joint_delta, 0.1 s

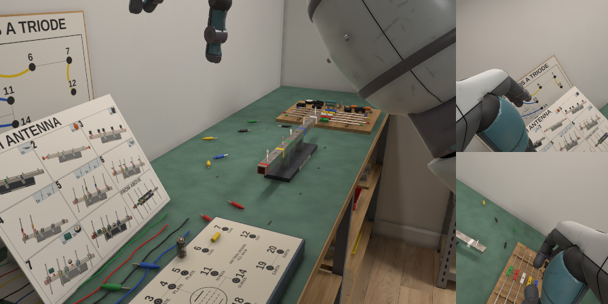R joints 54 110 -39 131 79 -46 38, 504 -482 322, 0 0 -100, 100 0 0, 18, tips 24 31 133, 26 85 135, 8 54 93. L joints 34 58 28 114 69 -78 1, 625 547 453, 42 -7 -91, -89 16 -42, 119, tips 21 14 152, 30 -130 154, 6 -130 154. Torso joints 509. Base. Camera 286 1056 498, 42 -83 -37, -89 -45 0

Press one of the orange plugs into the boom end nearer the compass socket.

R499500501500500499500500t500499500i500500500m500501500 Lt500500500 B500500500
